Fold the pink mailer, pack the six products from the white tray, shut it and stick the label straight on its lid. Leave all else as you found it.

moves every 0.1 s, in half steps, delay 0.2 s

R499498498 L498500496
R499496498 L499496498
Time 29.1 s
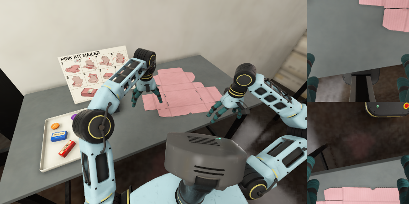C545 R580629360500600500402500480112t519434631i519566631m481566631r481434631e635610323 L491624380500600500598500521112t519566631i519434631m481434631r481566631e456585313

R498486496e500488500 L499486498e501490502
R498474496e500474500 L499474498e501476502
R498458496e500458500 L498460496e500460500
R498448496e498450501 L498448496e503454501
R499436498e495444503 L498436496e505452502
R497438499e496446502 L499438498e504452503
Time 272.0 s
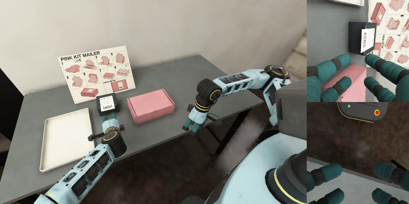C545 R543640348489598487436483425033t519475609i519525610m481525609r481475609e622590377 L449637357468550581482413546018t519517631i519483631m481483631r481517631e442590243

R453498603529442504500 L457562594500506500500e515524586
R450498611530438503500 L453566599500506500500
R452496610530436503500 L455560595500506500500
R452496608533436504500 L461552588i500499500
R452496608534436506500e469490504 L469536573r500501500
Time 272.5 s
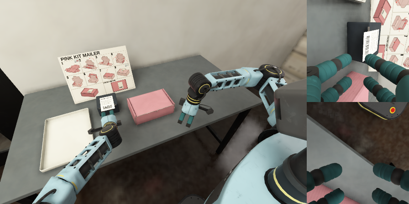C545 R535640366490599498466495406033t519475609i519525610m481525609r481475609e615590379 L441648374471550582483413547017t519517631i519484631m481484631r481516631e445595260

R452496608534436506500 L476520561
R452496610532438507500 L482508549501500502500
R452496610531438505500 L485502543
R452496610533438504500 L491500527
R452496610534436506500 L495498513
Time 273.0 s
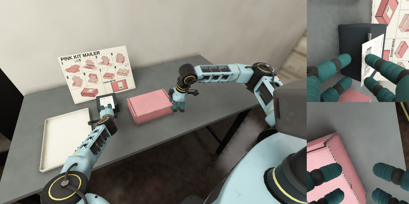C545 R524640391483598514514517402033t519475609i519525610m481525609r481475609e609589380 L435654390473550582484414548018t519517631i519483631m481484631r481517631e452598274

R452496610534436506500
R453496610534436506500
R453496610534436506500
R455496604532440507500
R470498575522460505500
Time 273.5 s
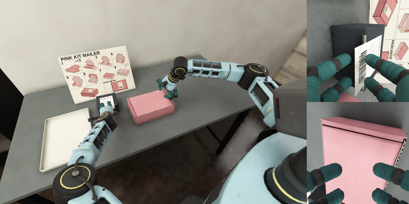C545 R513639416471592525557538427033t519475609i519525610m481525609r481475609e601591380 L434654393472550582484413547018t519517631i519483631m481484631r481517631e453599276

R486498536513480505500
hold
R502496499
L503498496
hold
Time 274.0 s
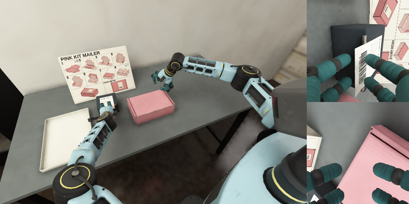C545 R507639428463588528571547447033t519475609i519525610m481525609r481475609e598592380 L434654393472550582484413547018t519517631i519483631m481484631r481517631e453599276

hold
L500500500t500496500i500504500m500504500r500495500
hold
L500500500t500496500i500504500m500504500
Lt500496500i500505500m500504500r500495500
Lt500496500m500504500r500495500
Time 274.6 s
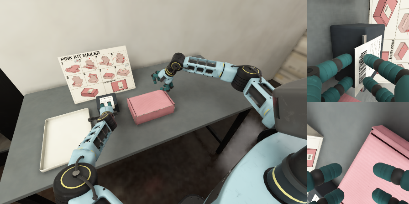C545 R507639428462588528570547447033t519475609i519525610m481525609r481475609e598592380 L434655393472550582484413547012t519514631i519486631m481487631r481513631e454599276

L501498497t500496500i500505500m500504500r500495500
Lt500495500i500505500m500504500r500495500
Lt500495500i500505500m500504500r500501500
Lt500501500i500505500m500502500r500501500
Lt500497498i500505498m500505498r500493497
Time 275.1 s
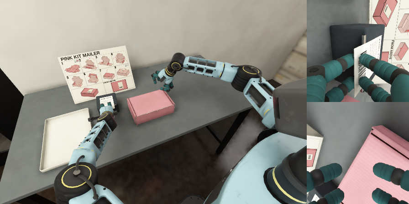C545 R508639428462588528570547447033t519475609i519525610m481525609r481475609e598592380 L433655393472550582484413547001t519508631i519491631m481491631r481509632e454599276

Lm500504498
Lt500495498m500504498
hold
L501496497
L502482495e500482504
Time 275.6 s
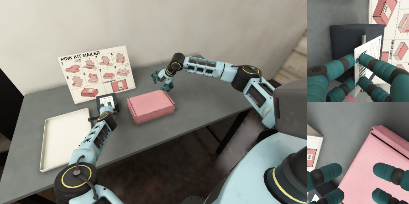C545 R507639428462588528570547447033t519475609i519525610m481525609r481475609e598592380 L433654393472550582484413547000t519508631i519493631m481493631r481508631e454599276

L503464492e496466502
L505444487
L507428479i500505497m500505498
L510414471
L516410470
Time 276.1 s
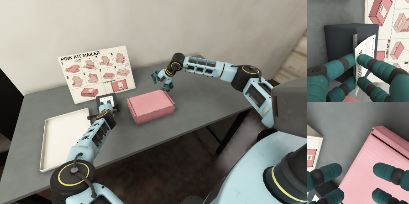C545 R507639428462588528570547447033t519475609i519525610m481525609r481475609e598592380 L434648393472550582484413547000t519506630i519493631m481493631r481506631e452592274

L538416477e493442477
L565428488497498499500
L594454505
L615478517497496499500
L624496526e533498555
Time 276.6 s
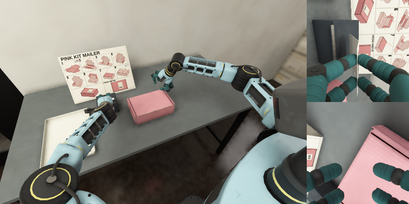C545 R507639428462588528570547447033t519475609i519525610m481525609r481475609e598592380 L441630388471550582484413547000t519506630i519493630m481493631r481506631e450581270

L628500529499496498500e541500562
L628500529499496498500e548502566
L627500527497496499500e555502567
L625500528497496499500e562504568
L625500528e568506567
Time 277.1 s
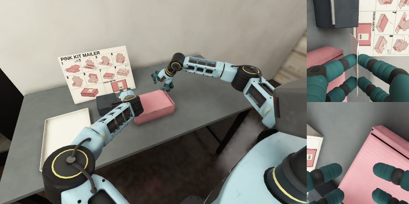C545 R507639428462588528570547447033t519475609i519525610m481525609r481475609e598592380 L469629394469552580481414548000t519506630i519493630m481493631r481506631e459580283

L625500528499496498500e576506565
L619500524500496500500
L583500515
hold
L508498498
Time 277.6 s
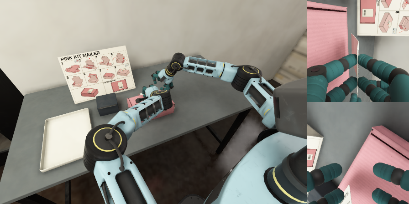C545 R508639428462588528570547447033t519475609i519525610m481525609r481475609e598592380 L496630401467553578479415549000t519506630i519493630m481493631r481506631e475581296

hold
Lt500499500i500505498r500496499
hold
hold
L496516502
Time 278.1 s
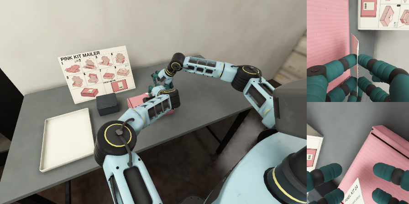C545 R507639428462588528570547447033t519475609i519525610m481525609r481475609e598592380 L498630401467553578479415549000t519506630i519493630m481493631r481506631e475582296

R496500495 L493532508
R473504491 L492544506
R449510487 L496544500
R430512485 L500540491
R425514483 L504538485
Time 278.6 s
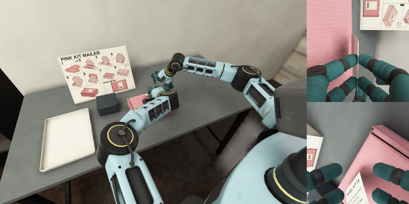C545 R505640428462588528570547447033t519475609i519525610m481525609r481475609e594592379 L498635403467553578480415549000t519507631i519494630m481493631r481506631e476586297

R425514483 L506536481
R429516481 L506536481
R441524484 L507536483
R455534486 L504534485
R474544493 L504524489
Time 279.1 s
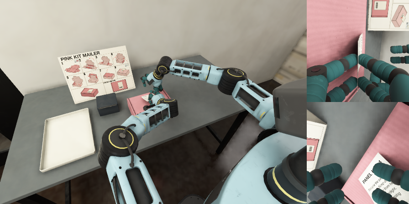C545 R489643425463588528571547447033t519475609i519525610m481525609r481475609e578594375 L499644400467553578480415548000t519507631i519494630m481493631r481506631e476590297

R488548495
R498544496
R503534496
R503526496
R501522497i500501500
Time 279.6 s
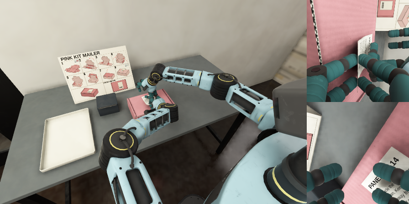C545 R484653424462588528571547447033t519475609i519525610m481525609r481475609e573599373 L499648399467553578480415549000t519507631i519494630m481493631r481506631e476592297

R499520498 L499500498
Ri500504503m500503503
Ri500506504m500504504
Ri500507505m500505505
Ri500508506m500506506
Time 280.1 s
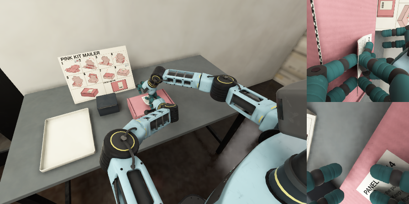C545 R485655424463589528571547447029t519475609i519521606m481522606r481475609e573599373 L499648399467553578480415548000t519507631i519493631m481493631r481507631e476592297

Ri500509506 Li500503499m500504499r500497499
Ri500510507m500507507 Lt500499500i500501500m500501500r500499500
Ri500511507m500508507 Lt500501500i500499500m500499500r500501500
Ri500511507 Lt500504500i500497500m500497500r500503500
Ri500512507m500509507 Lt500506500i500495500m500495500r500505500
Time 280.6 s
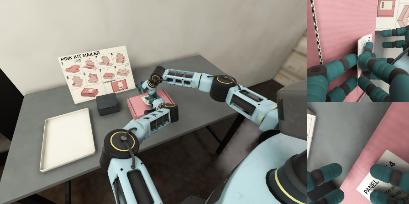C545 R485655424463589528571546447030t519475609i519521607m481522607r481475609e572599372 L499648399467553578480415548000t519507631i519493631m481493631r481507632e476592297

Ri500513507m500509507 Lt500508500i500491500m500492500r500508500
Rm500510507 Li500491500
Ri500514507 Li500492499m500496500
Ri500514507m500511507
Ri500515507
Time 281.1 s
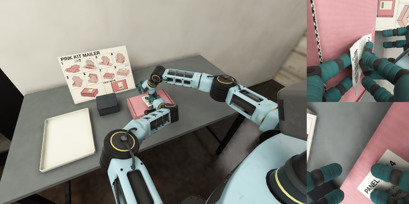C545 R485654424463589528571546447031t519475609i519522608m481523609r481475609e572599372 L499648399467553578480415548016t519516631i519483631m481485631r481515632e476592297

Ri500516507
Rm500512506
Ri500516507 Li500501500
Ri500517507 L499500498
Rm500512506 Li500502500
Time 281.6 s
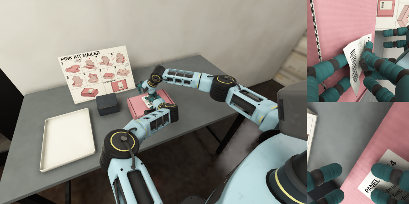C545 R485654424463589528571546447031t519475609i519523609m481523609r481475609e572599372 L499648399467552578480415548020t519516631i519480631m481484631r481516632e476592297

Ri500518507m500513506 L500500496i500502500
L503502492i500502500
Ri500519507 L504502489i500502500
L505502487i500502500
Ri500519507m500513507 L504502485i500502500
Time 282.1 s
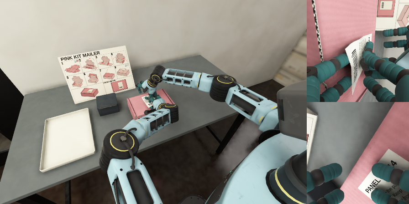C545 R485654424463589528571546447032t519475609i519523609m481524609r481475609e572599372 L499648398467552579480415548018t519516631i519482631m481484631r481516632e475592297

L506502484e500492500
Ri500519506 L505502487
Ri500520506m500513506 L506504486
L507502479
L509502478
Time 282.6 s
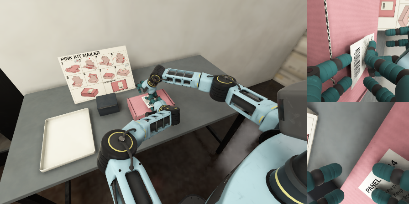C545 R485654424463589528571546447033t519475609i519524609m481524610r481475609e572599372 L501649395467552579480415548016t519516631i519484631m481484631r481516632e475591297

L506500484
Ri500520506m500514506
Ri500521506
hold
hold
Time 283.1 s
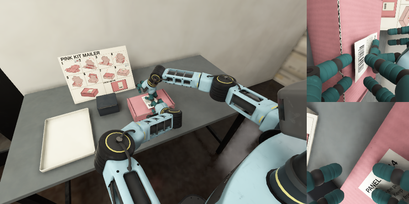C545 R484654424463589528571546447033t519475609i519524609m481525610r481475609e572599372 L502649391467552578480415548016t519516631i519484631m481484631r481516632e473590296

hold
hold
L499502503
Ri500521506
hold
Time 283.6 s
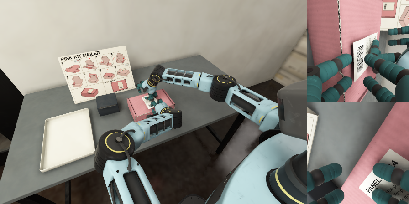C545 R484654424463589528571546447033t519475609i519524609m481525610r481475609e572599372 L502649391467553578480415548016t519516631i519484631m481484631r481516632e473590296

Ri500522506
hold
hold
R504520494 L496490469
R507516488 L490478438
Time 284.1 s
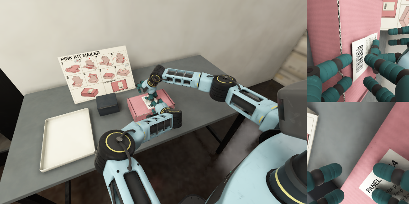C545 R484654424463589528571546447033t519475609i519525609m481525610r481475609e572599372 L502649392467553578480415548016t519516631i519484631m481484631r481516632e473590296

R509516478 L481468416497498499500
R513516471 L472466416495498498500e445462451
R515516466i500521506 L453466427491498495500e442458441
R516518465 L437466439487500495500e443456434
R516520463 L425466447484500494500i500499500e444460427
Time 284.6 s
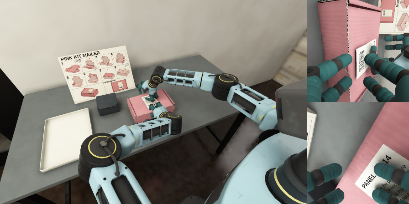C545 R486653421463588528571547447035t519475609i519526610m481526611r481475609e577598375 L498644378467554578479416550016t519516631i519484631m481484631r481516632e463584287

R516520463i500519505m500512504 L422466449483500493500e449464423
R516520463e524500508 L420466450483498493500e455466422
R517520463 L419466453483500493500e461470421
R517520463i500518504 L419466453483500493500e468470420
R517520463m500511503 L424468455484500494500
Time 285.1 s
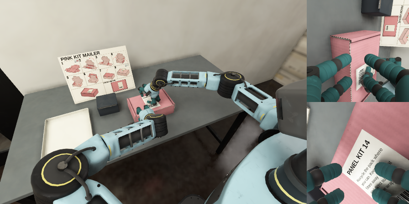C545 R489653414463588529571547447035t519475609i519527611m481526611r481475609e583597377 L482636366470564571475423559017t519516631i519484631m481484631r481516632e451575270

R516520463498500501500i500517504m500510503 L449478469489498496500
R516520465 L475490485
R516520465m500510503
R516518468i500517504
R513518476m500510503 L500500500
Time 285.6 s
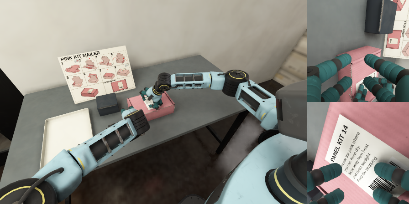C545 R492654406463588528571547447035t519475609i519526610m481526611r481475609e588596378 L470631359472570565473429565017t519516631i519484631m481484631r481516632e448572260

hold
Ri500517504m500509502
hold
Ri500517505
Ri500517505m500509503
hold
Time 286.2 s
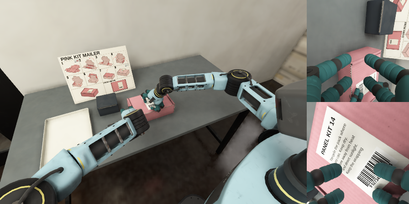C545 R493654403463589528571547447034t519475609i519525609m481525610r481475609e589596378 L470631359472570565472429565017t519516631i519484631m481484631r481516632e448572260

R503510496t500497503i500521507m500513505r500497503 Lt500506500i500495500m500494500r500506499
R503488496t500485515i500541516m500532518r500483518 Lt500518500i500483500m500482500r500518499
R504462498t500486518i500536518m500530519r500487517 Lt500520500i500480500m500480500r500520500
R520444504i500529515m500524516r500491513 Lt500514500
R538438515t500494506i500525506m500521507r500494506 Lr500508500
R562434527i500515502m500509503
R580434532i500495501m500494500
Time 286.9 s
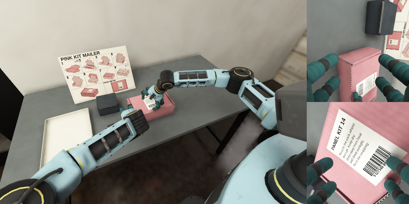C545 R496645404463589528571546447078t519459628i519554629m481552630r481461627e592593379 L470632359472571565472429565056t519536631i519464631m481465631r481535631e448572259

R592440533i500486500m500489499
R594444537i500486499m500490498r500499500e577476498
R593446539i500491499
R587450537m500497499
R562466523
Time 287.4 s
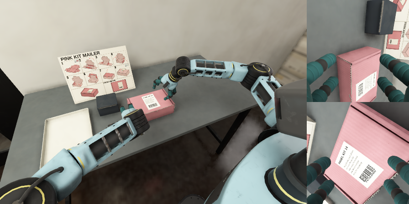C545 R514632412462588528570547447072t519457629i519545629m481544629r481457629e610588379 L470632359472570565472429565058t519537631i519463631m481464631r481537631e448572259

R531480509
hold
hold
hold
hold
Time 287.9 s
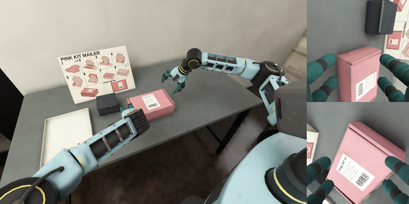C545 R522628415462588528571547447070t519457629i519543629m481543629r481457629e616587378 L470632359472571565472429565058t519537631i519463631m481464631r481537631e448572259

hold
L502498495
R504498498
hold
L501498497
R501500497 L501498497
